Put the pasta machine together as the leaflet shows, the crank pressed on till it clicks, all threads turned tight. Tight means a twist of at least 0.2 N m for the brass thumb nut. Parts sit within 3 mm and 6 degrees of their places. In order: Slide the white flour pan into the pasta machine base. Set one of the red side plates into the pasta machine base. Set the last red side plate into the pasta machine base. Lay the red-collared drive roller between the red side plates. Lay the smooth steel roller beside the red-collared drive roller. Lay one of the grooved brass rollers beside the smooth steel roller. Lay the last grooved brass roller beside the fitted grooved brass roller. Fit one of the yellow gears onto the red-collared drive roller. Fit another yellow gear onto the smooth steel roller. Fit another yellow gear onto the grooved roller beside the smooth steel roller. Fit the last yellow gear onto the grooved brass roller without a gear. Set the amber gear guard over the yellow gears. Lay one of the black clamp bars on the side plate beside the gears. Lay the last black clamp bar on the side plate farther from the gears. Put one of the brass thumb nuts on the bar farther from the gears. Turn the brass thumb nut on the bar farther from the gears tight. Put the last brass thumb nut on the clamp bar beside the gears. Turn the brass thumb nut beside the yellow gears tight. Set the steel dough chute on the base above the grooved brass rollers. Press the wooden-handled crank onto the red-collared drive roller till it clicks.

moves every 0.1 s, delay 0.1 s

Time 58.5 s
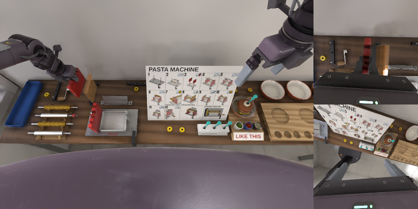C563 R572586315500600500594500535110e621511260 L396656367501597526600500494016e387553282 E500563

L508449498500499500500
L518455495
L532465493500499500500
L543478491
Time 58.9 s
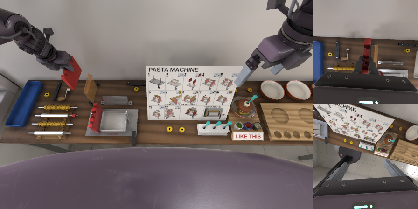C563 R572586315500600500594500535110e621511260 L404637366501597526600500496016e384547279 E500563

L549490489500499500500e507495509
L550497484
L548498479500499500500
L543499472
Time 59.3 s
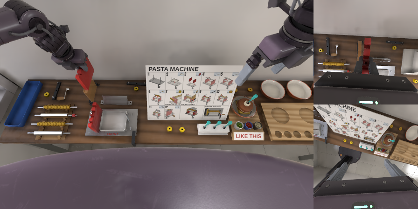C563 R572585315500600500594500535110e621511260 L425634359500596526600501497016e386545281 E500563

L539499466500499499500
L535499462
L532499459e501499502
L532499458499499500500e504498505
